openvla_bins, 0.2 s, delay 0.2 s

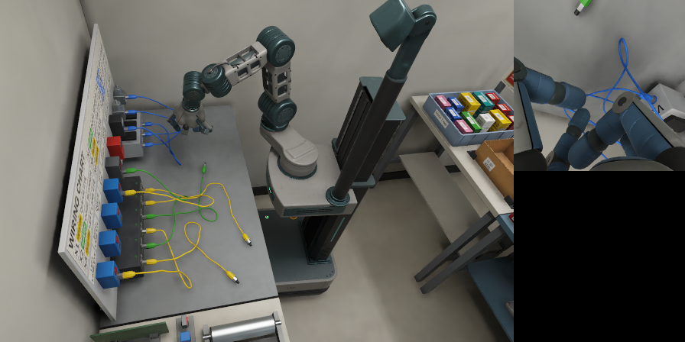R -265 -153 1290, -27 41 87, -95 -25 -18, 43, tips 0 -31 128, -24 0 98, 0 30 158, -30 0 157. Base. Camera 1916, 10 -63 -77

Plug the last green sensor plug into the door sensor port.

142 161 134 134 152 162 68 128 128 128 128 128 128 128 128 128 128 128 128 128 128 128
